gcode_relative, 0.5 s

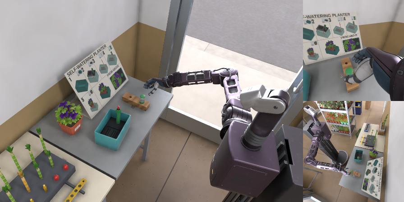R 495 -492 143, 51 43 -75, 63 -77 -1, 52, tips 13 8 105, 18 72 105, 4 72 105, -10 73 102, -23 72 93. Base. Camera 316 554 1084, 10 -71 -69, -96 -24 11

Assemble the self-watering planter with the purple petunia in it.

G91 G1 X-10.5 Y-22.1 Z-7.7 A-0.5 B0.0 C-2.0 S52.5
